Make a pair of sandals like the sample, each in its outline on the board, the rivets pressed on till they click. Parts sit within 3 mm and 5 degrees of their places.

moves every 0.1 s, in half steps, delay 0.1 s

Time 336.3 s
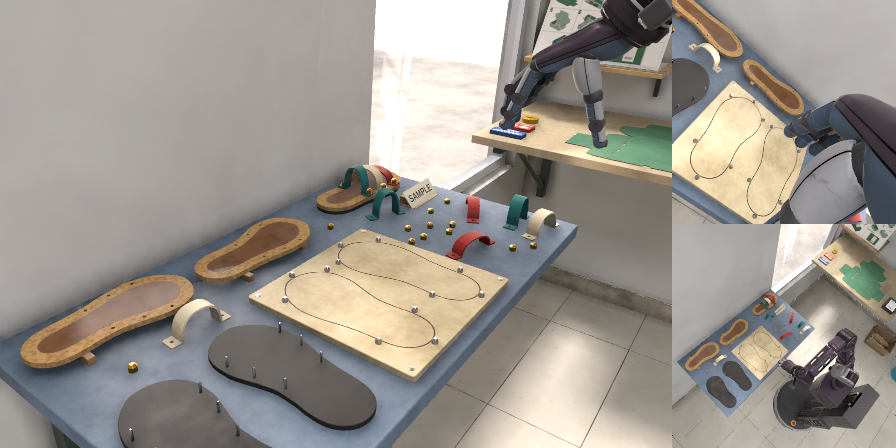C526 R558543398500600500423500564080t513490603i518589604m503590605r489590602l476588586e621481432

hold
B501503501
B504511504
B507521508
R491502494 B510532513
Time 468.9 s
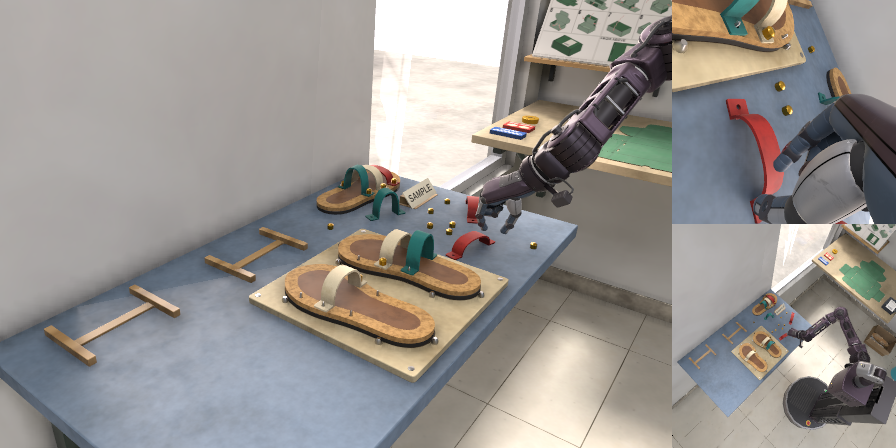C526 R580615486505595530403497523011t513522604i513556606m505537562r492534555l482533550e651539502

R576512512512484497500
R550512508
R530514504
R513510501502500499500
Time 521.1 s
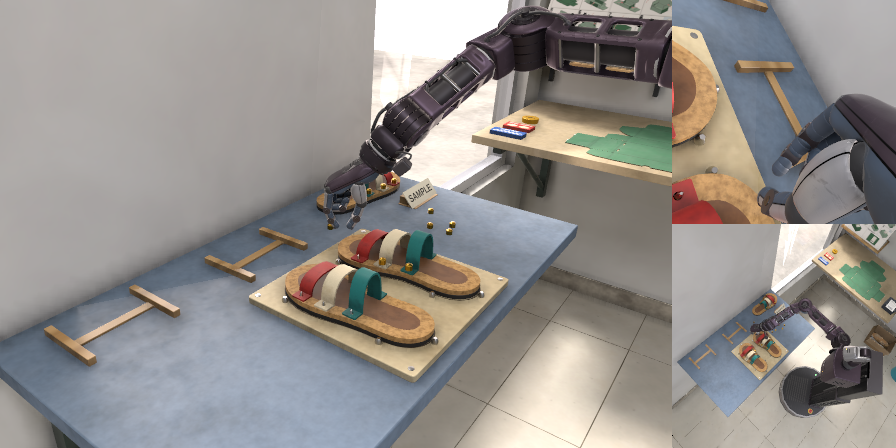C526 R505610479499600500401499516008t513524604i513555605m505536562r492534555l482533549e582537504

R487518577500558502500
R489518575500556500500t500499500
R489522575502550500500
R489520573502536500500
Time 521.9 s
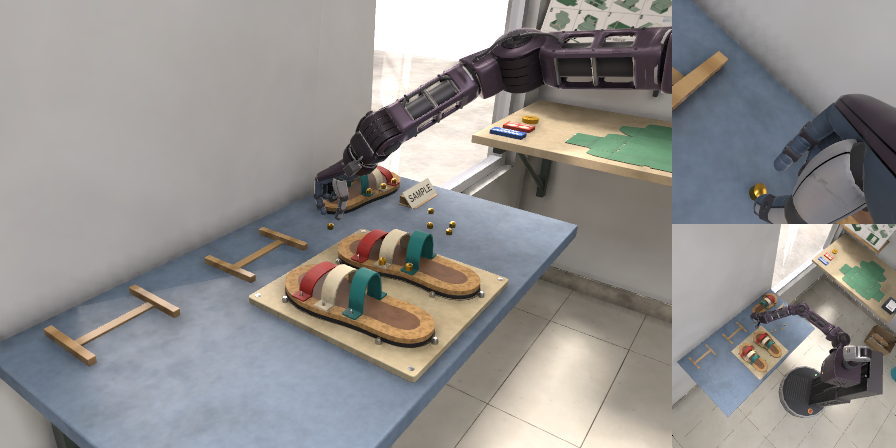C526 R500618506498600501421498561011t512522605i513557606m505536562r492534555l482533550e580544500

R502498502500500500500
R502498498
hold
hold
R502506496
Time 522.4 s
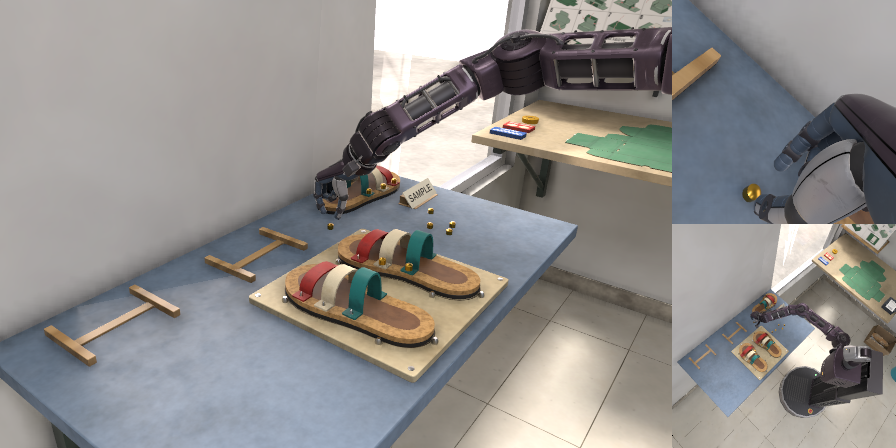C526 R500618507498600501421498561011t512522605i513557606m505536562r492534555l482533550e580545500

R502516496500498500500
R500524498
R500526498t500504500i500495500
R502522498t500506500i500494500
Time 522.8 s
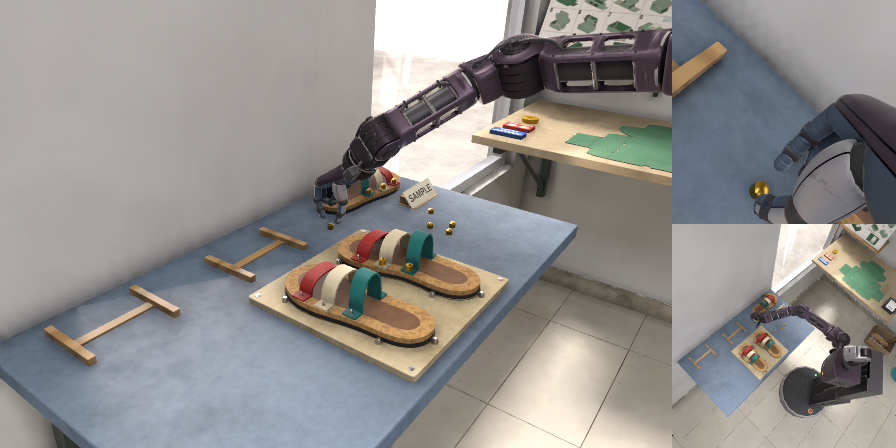C526 R500622507499600501421498561011t512522605i513557606m505536562r492534555l482533550e579548499

R502514498i500494500
R502506498t500505500i501493500
R502504498t501505500i501494500
Rt501503499
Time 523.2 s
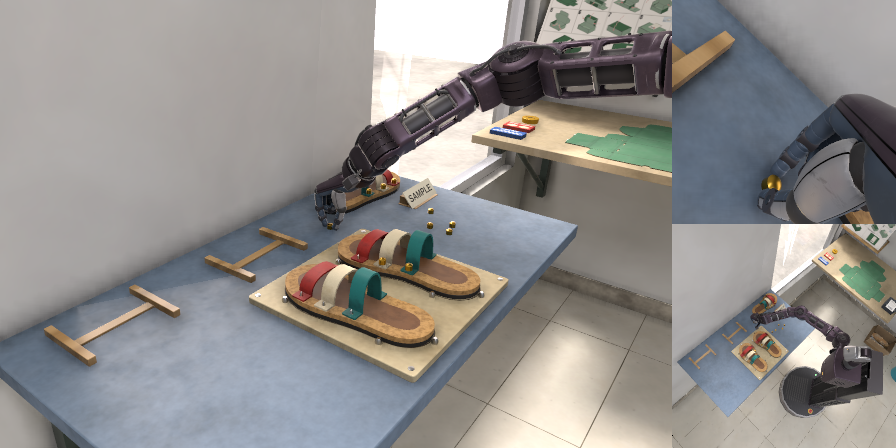C526 R500624506498600501421498561003t512527605i513550606m505536562r492534555l482533550e579549498

Rt501506498i501494498m500500499r500500499l501500499
Rm500500498r500500498l501500498
Rt501508498i501493497m500500497r500500497
Ri501493498l500500498
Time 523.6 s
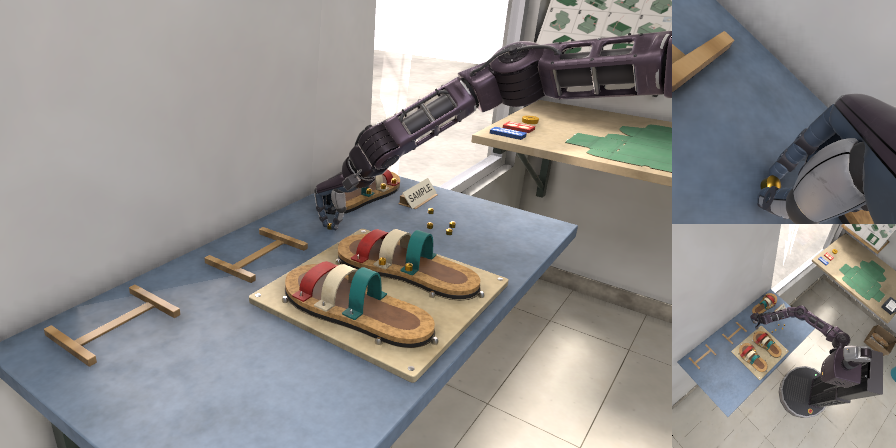C526 R500624507498600501421498561002t512528605i513549606m505536561r492534554l482533549e579549498

R502498496e498490498
R503480492m500500498r500501498l500501499
R507460478
R515440451
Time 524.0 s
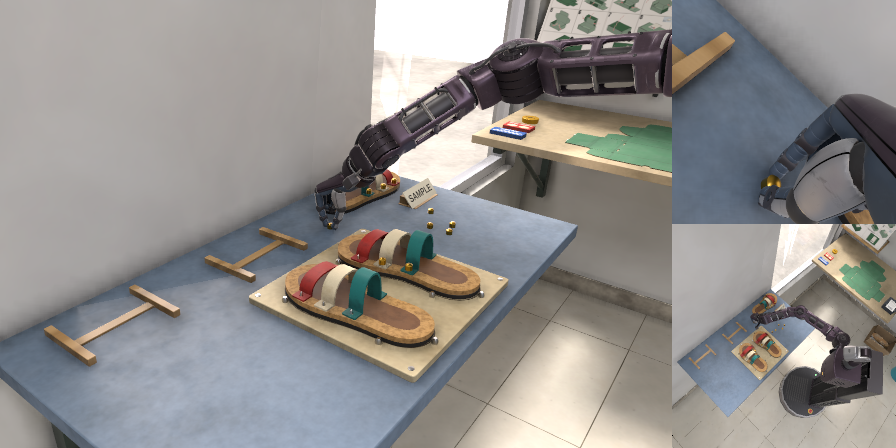C526 R500623506499600501421498561001t512528605i513549606m505536559r492534552l482533547e579547498

R523436422
R527446398
R530460384e489468489
R532476378500498498500
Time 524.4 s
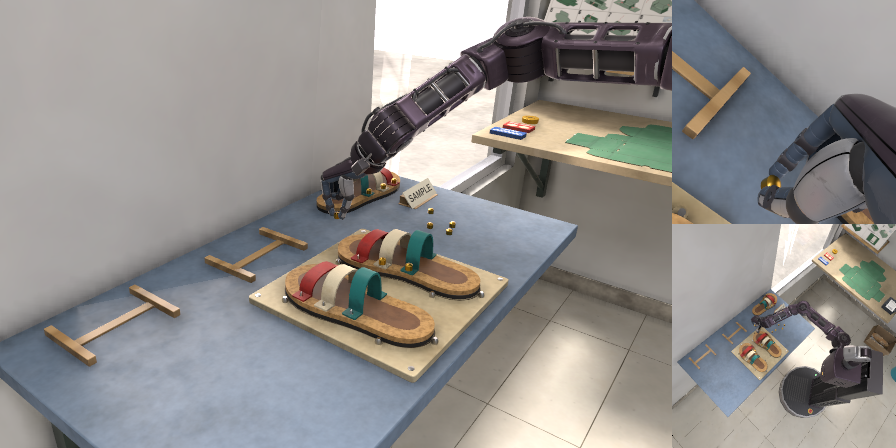C526 R504611489498600501421498561001t512528605i513549606m505537558r492534551l482534547e579537500

R530490384
R527506400e474500464
R521518424
R513524455
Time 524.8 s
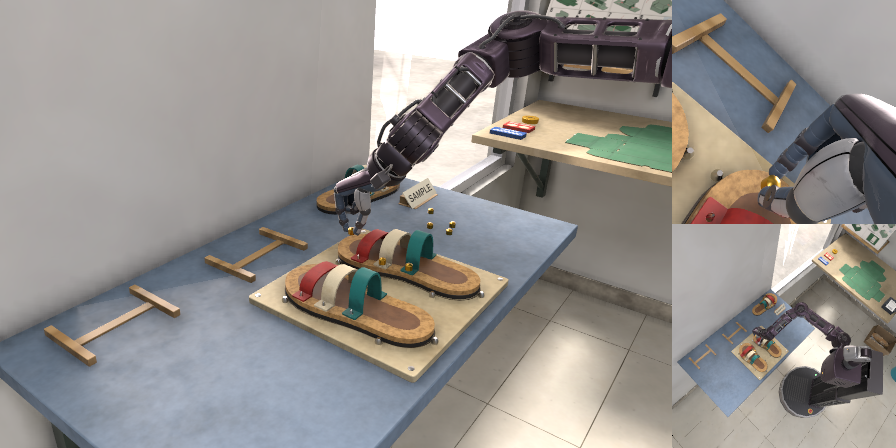C526 R509609469499600501420498560001t512528605i513549606m505537558r492534551l482534547e575537495

R507522478
R503512492
hold
hold
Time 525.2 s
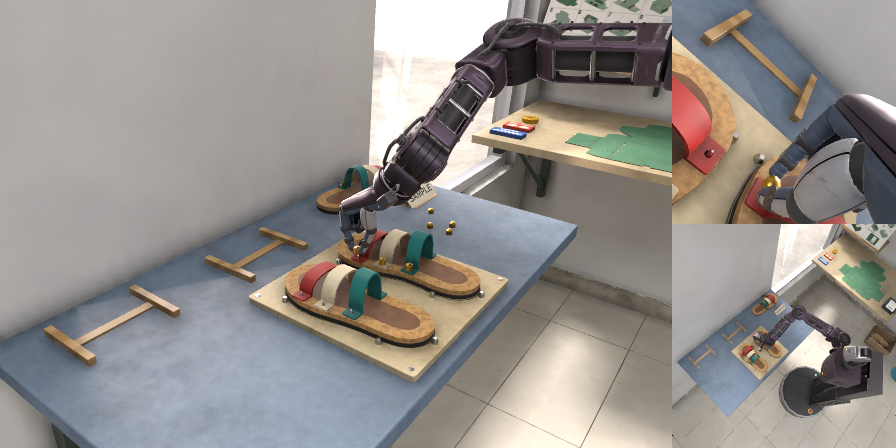C526 R511613463499600501420499560001t512528605i513549606m505537558r492534551l482534547e573539492

R504498498
R506500500
R506502502
R504506500
R502506498
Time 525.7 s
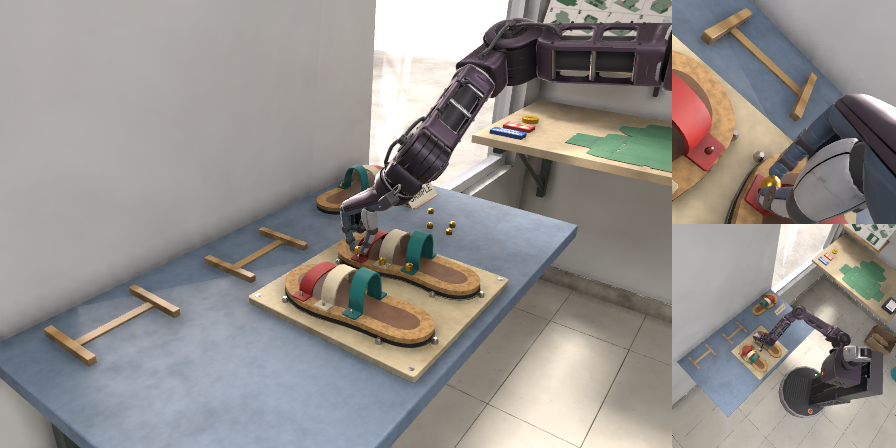C526 R512614463499600501420499560001t512528605i513549606m505537558r492534551l482534547e574539492

R502506498
R502508498
R502508498
R502506498
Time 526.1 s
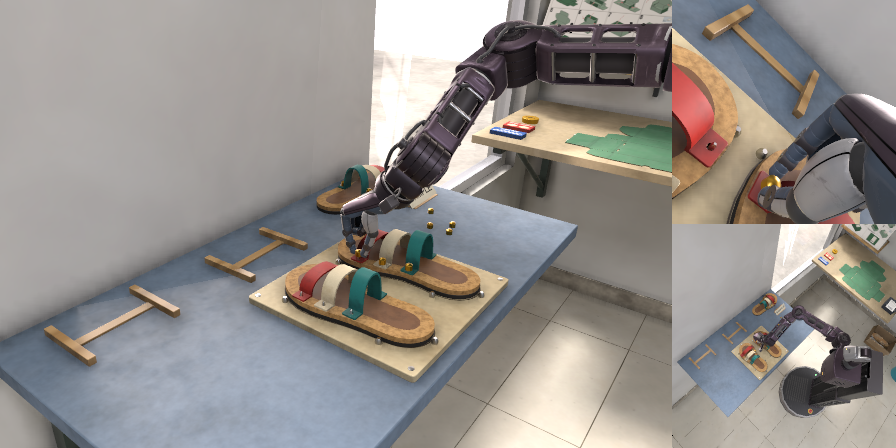C526 R512615463499600501420499560001t512528605i513549606m505537558r492534551l482534547e573540492

R502502498
hold
hold
Rt501504499i501495498
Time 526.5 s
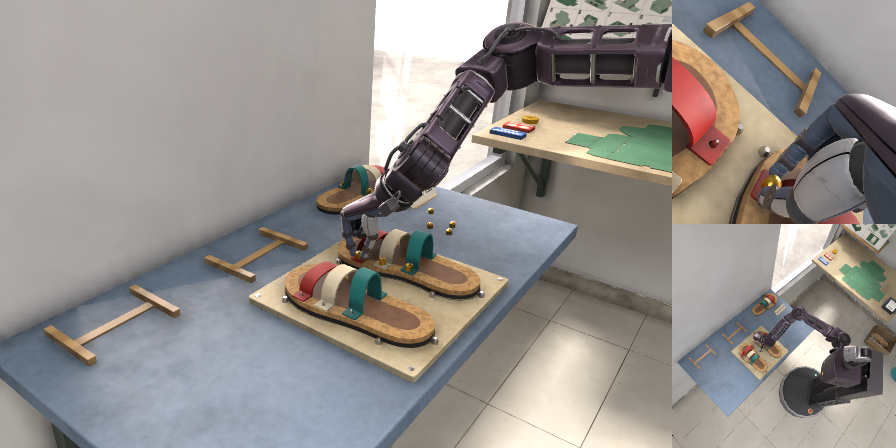C526 R512616463499600501420499560001t512528605i513549606m505537558r492534551l482534547e573541492

Rt500501500i500499500
Rt500498500i500502500
Rt500496500i499504500
Rt500496500i499504500
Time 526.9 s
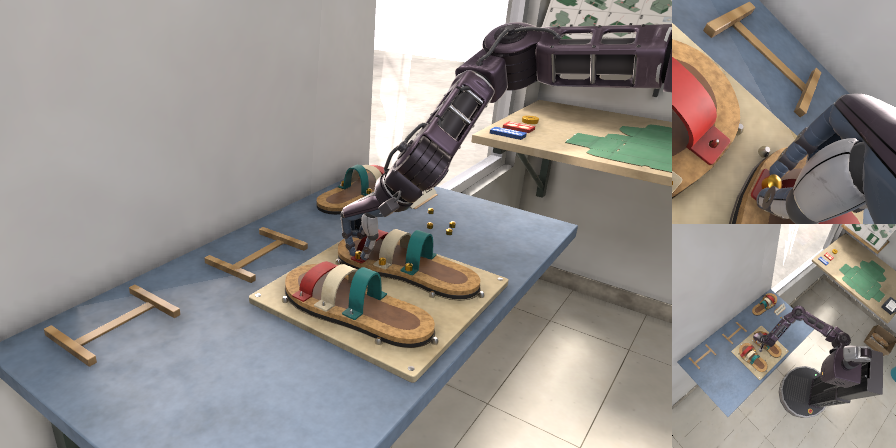C526 R512616463499600501420499560005t512526605i513551606m505537558r492534551l482534547e573541492

Rt500498500i499504500
Rt500501500m500500502r500500502l500500501
Ri500501499m500499503r500499502l500499502
R502494498i500500499r500499503l500499502
R502486500m500500502r500500502l500499502
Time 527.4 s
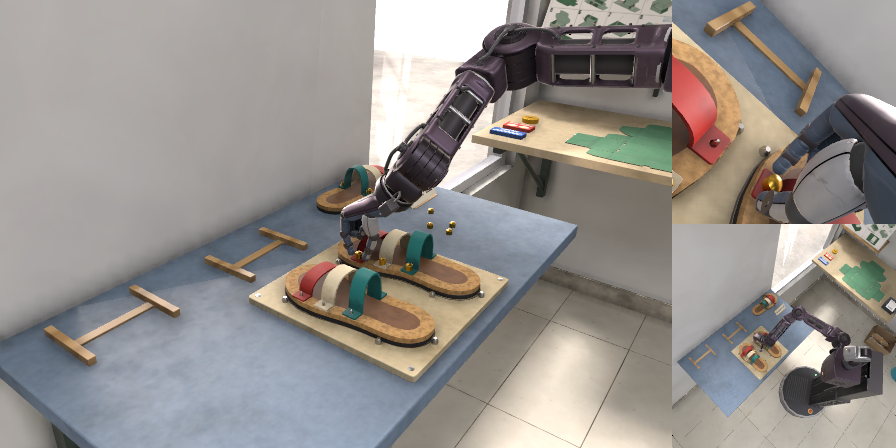C526 R512616463499600501420499560007t512525605i513554606m505536559r492534553l482534548e573541492

R502482500502502502500t500506500i500495500m500501502r500500502
R502488500
R502494498500500500500t500506500i500495500
R502498498t500506500i501494500
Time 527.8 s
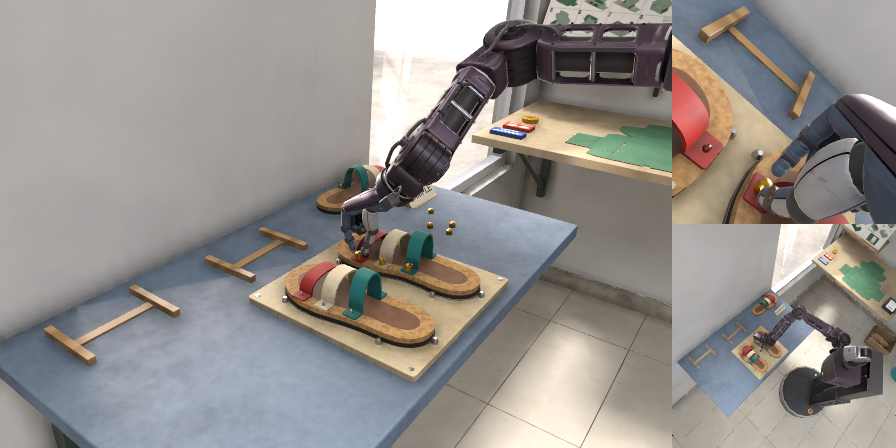C526 R512614464498600502421498561000t512530605i513550606m505537562r492534555l482533550e574540493

Rt500506500i501494500
Ri501494499
R502502498t501509497i501491497
R502506500t502519492i503482492m500500498r500501498l501501499
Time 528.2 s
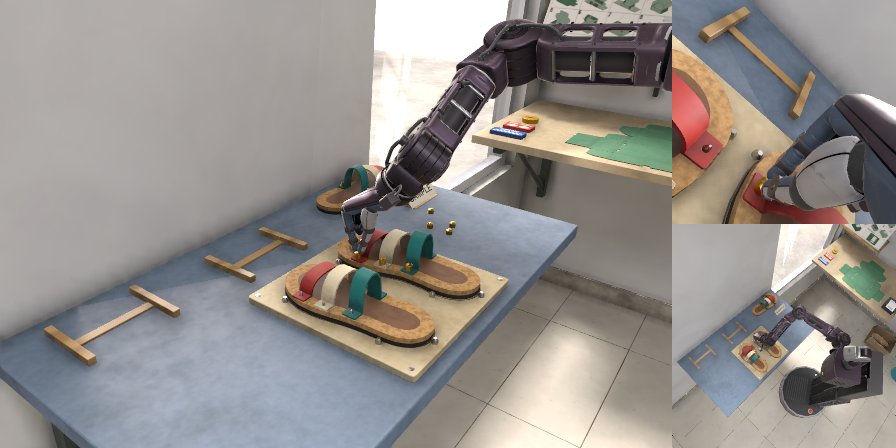C526 R512614464499600501420498561000t512535605i514544606m505537562r492534555l482533550e574540493

R500512500t505532482i507470482m500500497r500500497l501500498
R500520500t505535479i507467478l501500498
R502528500t505532482i506470481m500500497r500500498l500500498
R502536500t505527486i505475486r500500498l500500498
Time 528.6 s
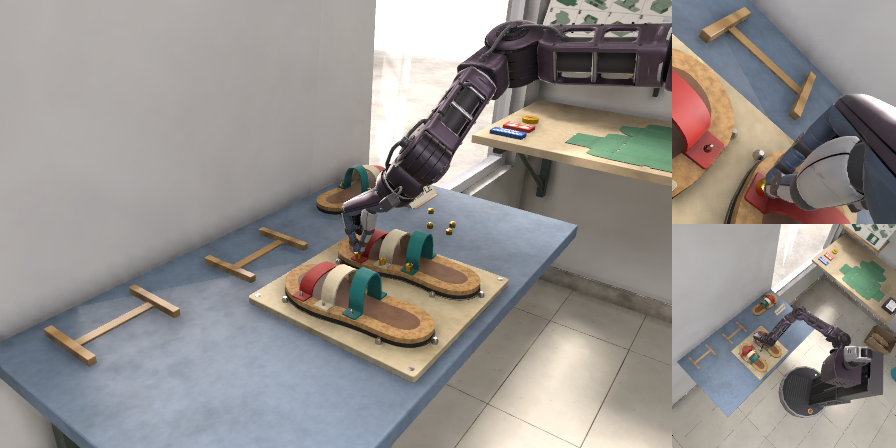C526 R512614463498600501420497561000t511537604i514542605m505537559r492534553l483533548e574541492

R500538500t504522490i504480490m500500497r500500498l500500498
Rt503516494i502485494r500501498l500501498
R500540502t503510497i502491497l500501499
Rt503508497i501492497m500500501r499501501l500500501
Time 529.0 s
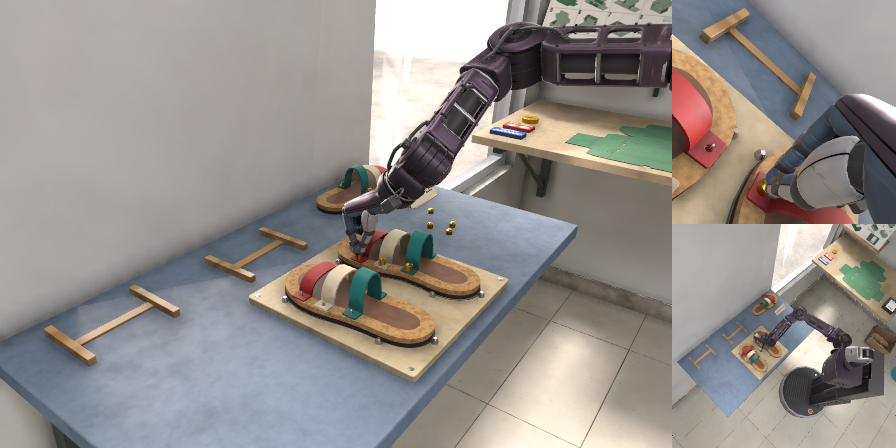C526 R512615463497600501421497561000t510538604i516543606m506537556r492534550l482534545e574541492

Rm500500502
R500536504t504510497i500491497r500500502
R502520504t504511496i501490496e500500500
R504498504t505509497i501493497l500500501e498486500
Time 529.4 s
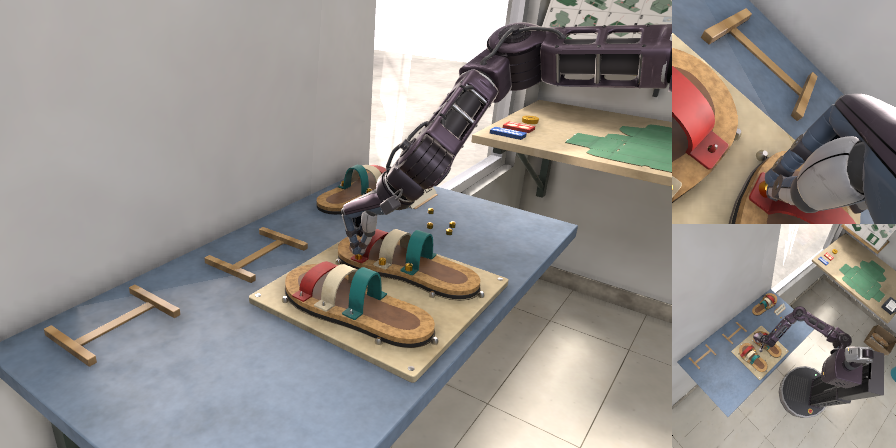C526 R512615463497600501420497560000t509536604i514543605m505537558r492535552l482533546e573541492

R504482506t504505498i500496498m500500501
R509466507t503495500i499505500m500500503r500500502l500500501
R525452520t502487500i498512500m500500504l500500501
R545448541t502487500i499512500l500500501
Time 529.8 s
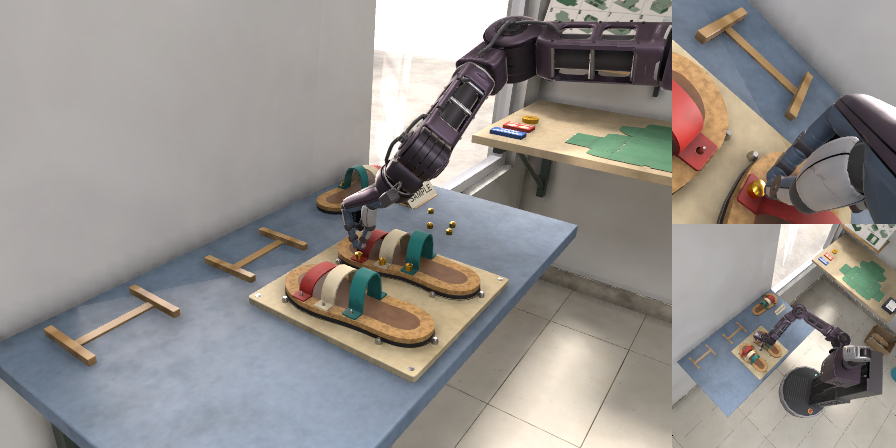C526 R513610465499600501420498561000t512534604i514546605m505537560r492535553l482533547e576536496

R564462564t500490500r500500502l500500501
R578486581l500500501e571482575
R580512583500502500500
R575530575r500499501l501499502
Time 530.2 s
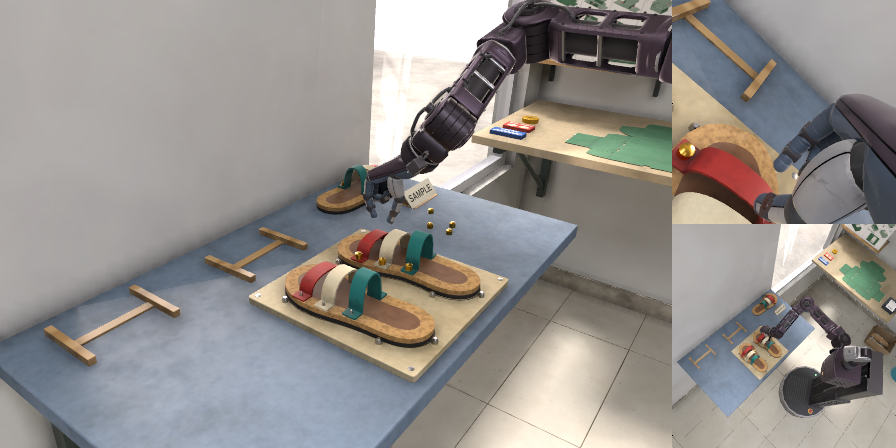C526 R526605479498600501421498561011t513522604i513556605m506537562r492535555l482533549e590532511

R560546560
R543554541
R524548522
R511538511
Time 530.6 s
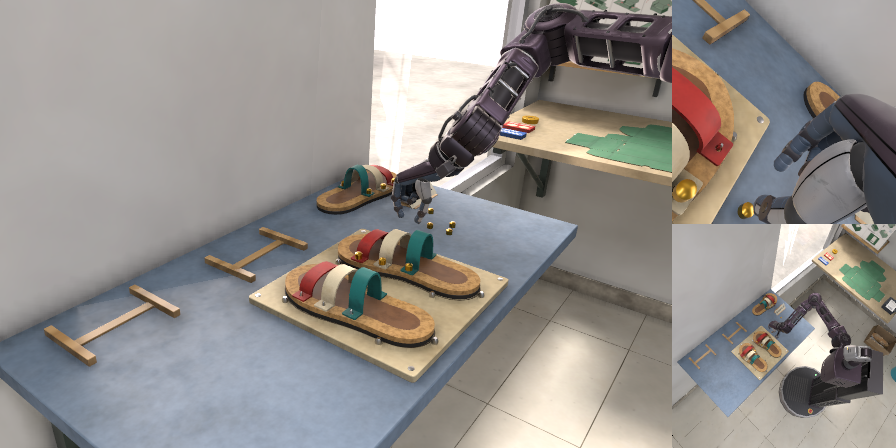C526 R537614491498600501421498561012t513522604i513556605m506537562r492534556l482532550e599537518

R504522502
hold
hold
hold
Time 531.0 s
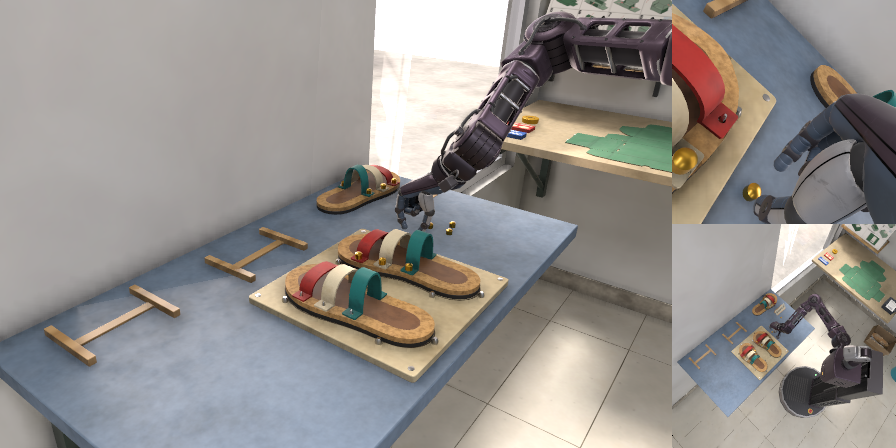C526 R538618492498600501421498561012t513522604i513556605m506537562r492534556l482532550e599539518

R500508498
R500518496e489506493
R500524496
R500522498t500505500i500495500
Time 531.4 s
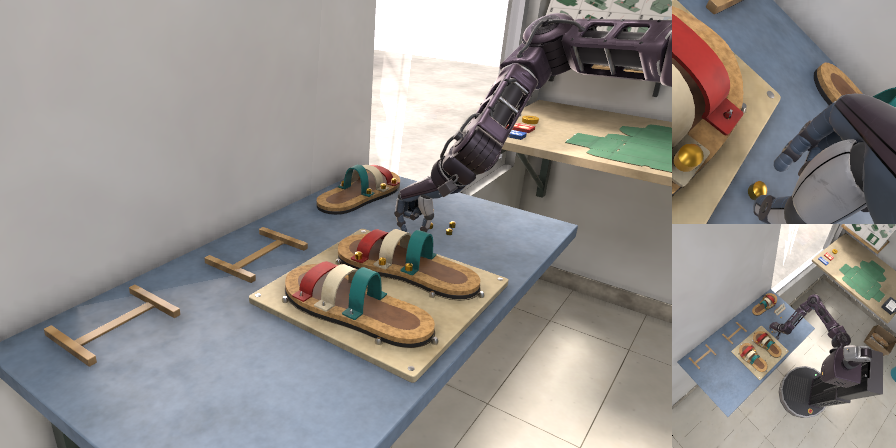C526 R538621491498600501421498561012t513522604i513556605m506537562r492534556l482532550e597540517

R502518498
R500512498t500505500i500495500
R500506498t500504500i500495500
R502502498t500504500i501495500
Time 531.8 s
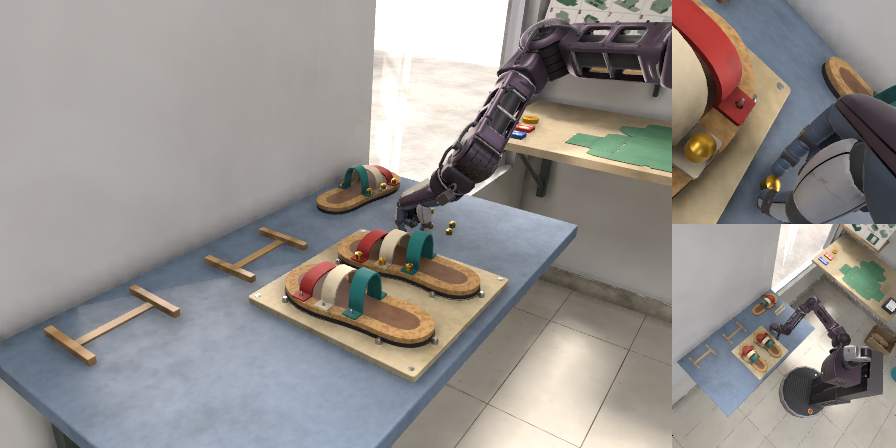C526 R538624491498600501421498561004t513527604i513551605m506537562r492534556l482532550e597542516

Rt500504500i501494500
Ri501496499r500500499l500501499
Rt501504499i501495498m500500498r500500498l500500498
Rm500500497r500500497
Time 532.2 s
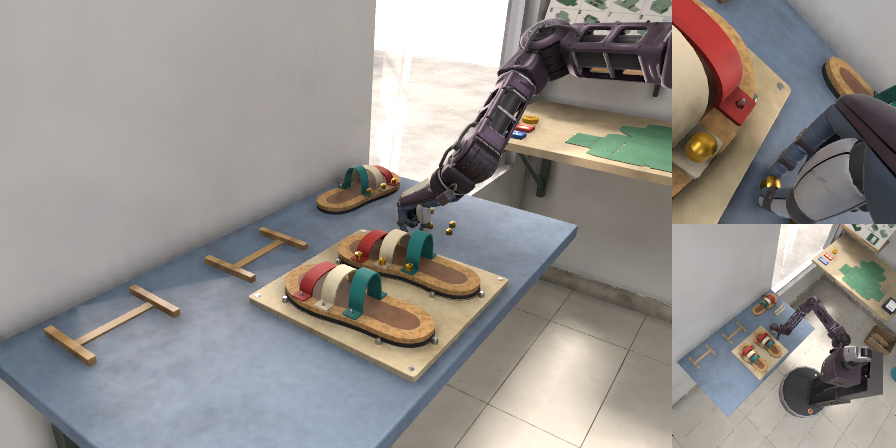C526 R538624491498600501421498561002t513528605i514549606m506537562r492534555l482533549e597542516

Rl500500498
R500496498t500504498m500500497r500500498
R496484494
R483470487
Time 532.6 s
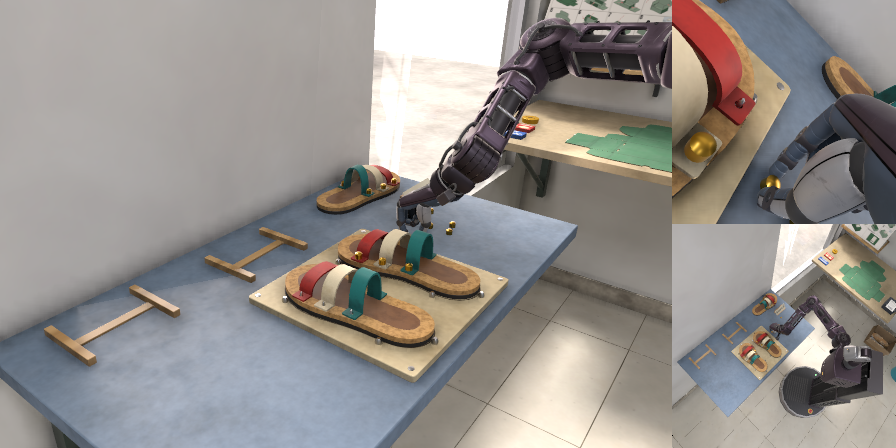C526 R537623491498600501421498561002t512528604i514549606m506537558r492534552l482533547e597541516

R470458476502500500500r500501499l500501499
R462456468
R460464467e466480476
R466474474500498500500e470480478
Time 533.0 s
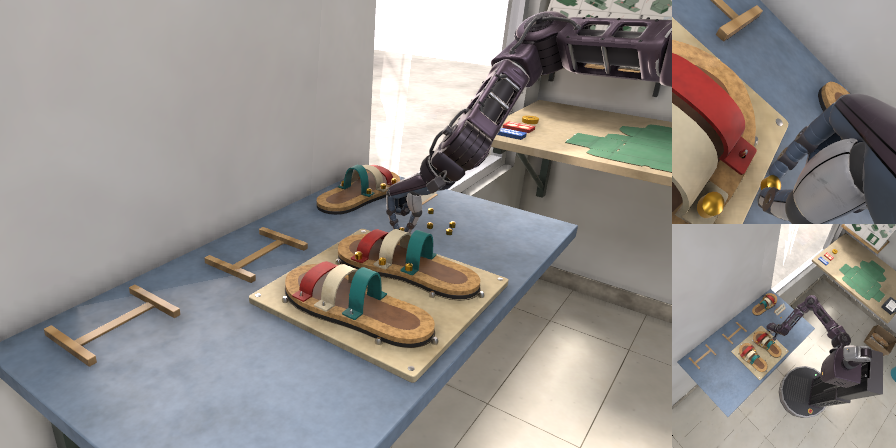C526 R530615486499600502421498561002t512528604i514549606m506537558r492534552l482534547e591538512

R475484482e479488483
R487492489e489498491
R495496492
hold
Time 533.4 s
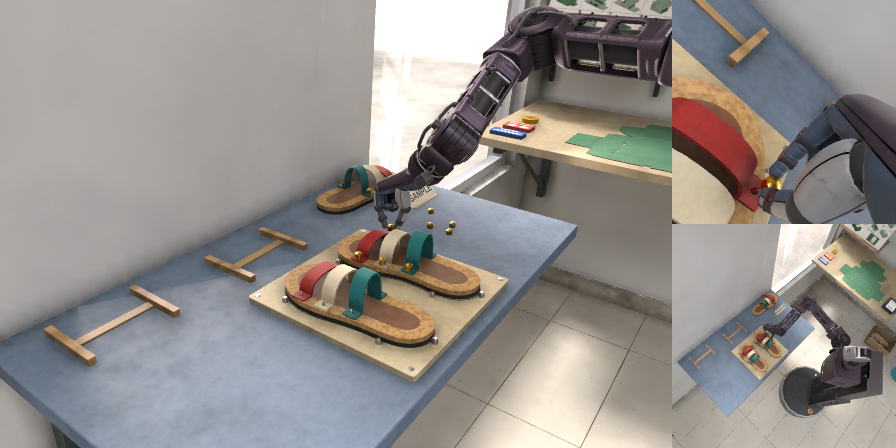C526 R527613483499600502420498561002t512528604i514549606m506537558r492534552l482534547e588536510

R502500498
Rt502505499r500500499
hold
R500500496
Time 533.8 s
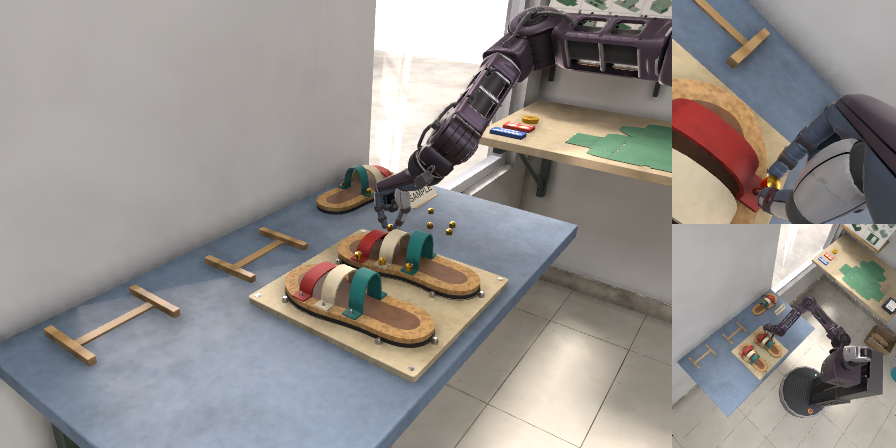C526 R527613483499600502420498561002t513528604i514549606m506537558r492534551l482534547e588536510

R500502494
R500504496
R502506498
R502508498
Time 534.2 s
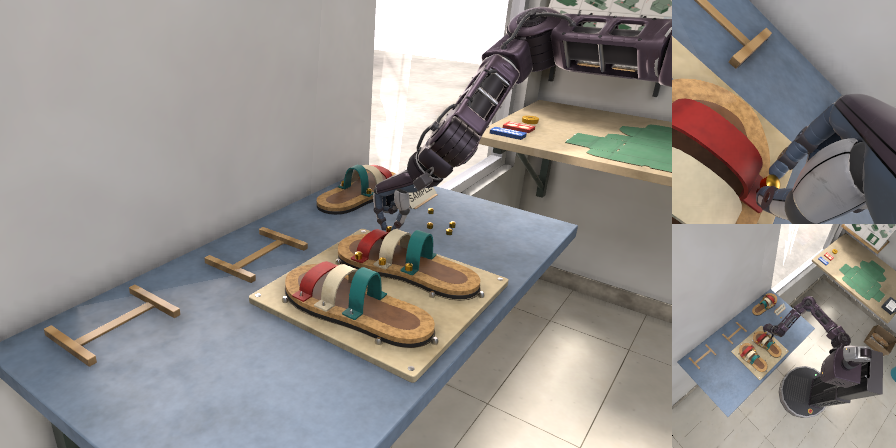C526 R526614483499600502420498561002t514528604i514549606m506537558r492534551l482534546e588536510

R502508498
R502508498
R502506498
R500504498t500504499
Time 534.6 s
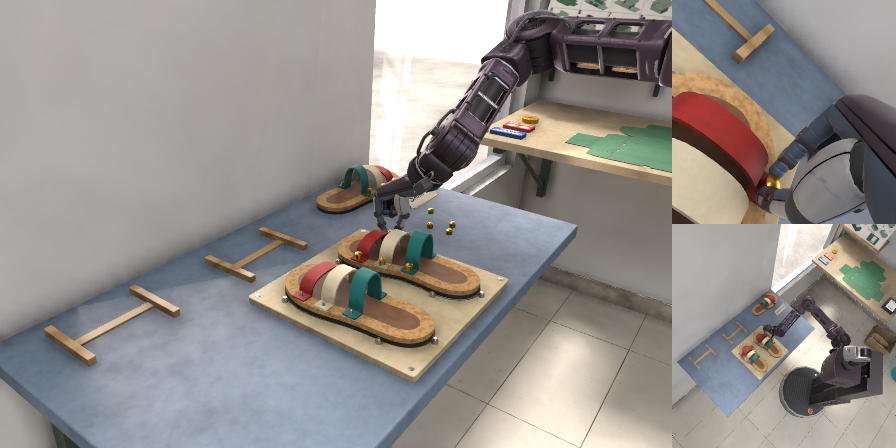C526 R526616483499600502420498561002t514528604i514549606m506537558r492534551l482534546e588538509

hold
hold
Rt500503499i500497499
Rt500501500i500499500
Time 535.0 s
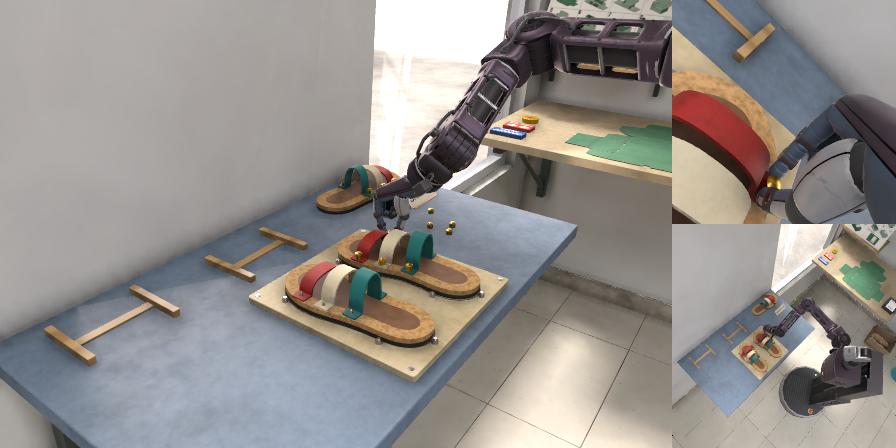C526 R526616483498600502420498561003t513527604i514548605m506537558r492534551l482534546e588538509

Rt500499500i500501500
Rt500497500i500503500
hold
hold
R502496498t500501500i499502500m500500502r500500502l500500501
